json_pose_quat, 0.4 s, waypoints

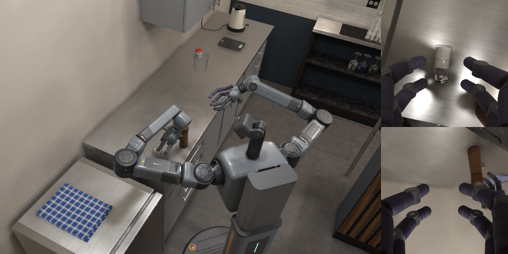R 622 -58 1154, 21 79 -57, -97 26 0, 49, tips 22 -34 176, 22 34 176, -22 34 176, -22 -34 176. L 503 291 989, 25 33 -91, 84 -55 3, 61, tips 22 41 176, 22 -40 176, -22 -40 176, -22 40 176. Camera -801 677 2449, 67 -28 -69, -33 -94 7
{"right": {"position": [0.622, -0.058, 1.154], "rotation": [0.366, -0.539, 0.705, 0.282], "gripper": 0.049, "thumb": [0.022, -0.034, 0.176], "index": [0.022, 0.034, 0.176], "middle": [-0.022, 0.034, 0.176], "ring": [-0.022, -0.034, 0.176]}, "left": {"position": [0.503, 0.291, 0.989], "rotation": [0.087, -0.859, -0.467, -0.192], "gripper": 0.061, "thumb": [0.022, 0.041, 0.176], "index": [0.022, -0.040, 0.176], "middle": [-0.022, -0.040, 0.176], "ring": [-0.022, 0.040, 0.176]}}

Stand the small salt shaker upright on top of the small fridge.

{"right": {"position": [0.622, -0.057, 1.154]}, "left": {"position": [0.502, 0.298, 0.988], "rotation": [0.099, -0.886, -0.395, -0.221], "gripper": 0.062}}
